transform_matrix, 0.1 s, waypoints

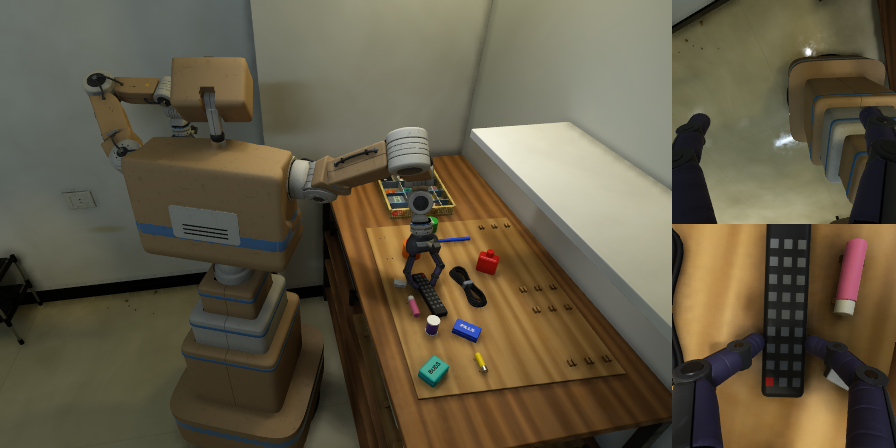R -28 -587 29, -36 -18 -92, -45 89 0, 33, tips 0 -25 146, 0 25 146. L 306 270 95, 0 0 -100, 0 -100 0, 126, tips 0 75 146, 0 -74 147. Base. Camera -920 -509 882, 78 15 -60, 20 -98 1
right matrix: -0.816 -0.454 -0.358 -0.028 -0.416 0.891 -0.182 -0.587 0.402 0.000 -0.916 0.029; gripper: 0.033; thumb: 0.000 -0.025 0.146; index: 0.000 0.025 0.146
left matrix: 1.000 0.003 -0.003 0.306 0.003 -1.000 -0.001 0.270 -0.003 0.001 -1.000 0.095; gripper: 0.126; thumb: 0.000 0.075 0.146; index: 0.000 -0.074 0.147
base: 0.000 0.000 0.000

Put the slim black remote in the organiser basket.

right matrix: -0.862 -0.355 -0.361 -0.008 -0.307 0.933 -0.185 -0.598 0.403 -0.048 -0.914 0.058; gripper: 0.018; thumb: 0.000 0.000 0.135; index: 0.000 -0.010 0.130
left matrix: 1.000 0.003 -0.002 0.306 0.003 -1.000 -0.002 0.270 -0.002 0.002 -1.000 0.095
